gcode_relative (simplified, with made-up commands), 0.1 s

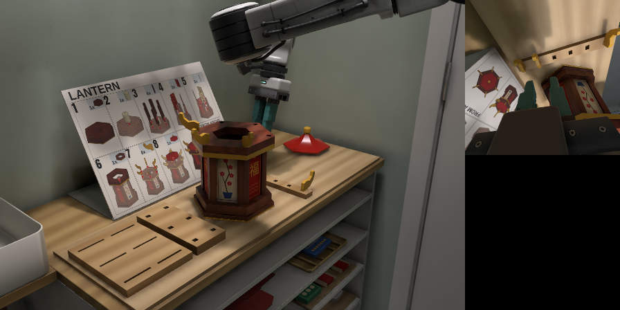R 795 -115 139, 0 30 -96, -99 11 3, 24. Base. Camera 91 784 527, 62 -69 -38, -75 -66 -1

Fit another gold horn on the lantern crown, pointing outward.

G91 G1 X2.0 Y-3.2 Z-13.0 A0.4 B-0.3 C1.6 S24.4
